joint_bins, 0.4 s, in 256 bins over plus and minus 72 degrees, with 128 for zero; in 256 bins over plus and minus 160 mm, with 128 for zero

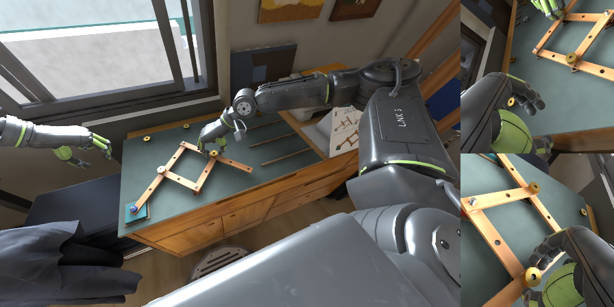R joints 103 47 -114 109 104 -37 -16, 450 -102 59, 0 -1 -100, 34 94 0, 32, tips 15 23 124, 23 70 125, 6 71 125, -10 40 66, -22 39 59. L joints 93 62 -87 94 115 -66 -41, 488 244 132, 0 0 -100, -34 94 0, 36, tips 14 -22 124, 23 -73 126, 6 -72 125, -10 -40 66, -21 -39 60. Torso joints 356. Base. Head -21 51. Camera 93 -27 499, 58 -23 -78, -36 -93 0

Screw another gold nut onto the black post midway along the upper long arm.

103 115 161 97 157 76 43 85 128 128 128 128 128 128 128 128 128 128 128 128 128 128 128 128 128 128 128 128 128 128 95 128 128 128 128 128 128 128 128 128 128 128 128 128 128 128 129 128 128 128 128 128
